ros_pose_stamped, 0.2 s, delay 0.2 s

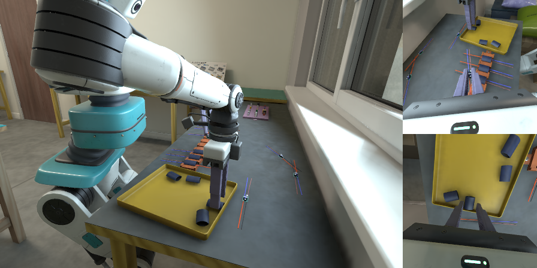R 401 -269 33, 0 0 -100, 36 93 0, 39. L 383 61 96, 12 -68 -72, -98 -17 1, 10. Base. Camera 349 -743 378, 1 94 -34, 100 1 3
right_pose: {position: {x: 0.4011, y: -0.2685, z: 0.0332}, orientation: {x: -0.183, y: -0.983, z: 0.000, w: 0.002}}
right_gripper: {position: 0.0392}
left_pose: {position: {x: 0.3826, y: 0.0610, z: 0.0960}, orientation: {x: 0.711, y: -0.595, z: 0.286, w: 0.243}}
left_gripper: {position: 0.0103}
base: {forward: 0.0000, left: 0.0000, turn_left: 0.000}

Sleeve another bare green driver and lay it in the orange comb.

right_pose: {position: {x: 0.4006, y: -0.2695, z: 0.0213}, orientation: {x: -0.187, y: -0.982, z: 0.000, w: 0.001}}
left_gripper: {position: 0.0085}
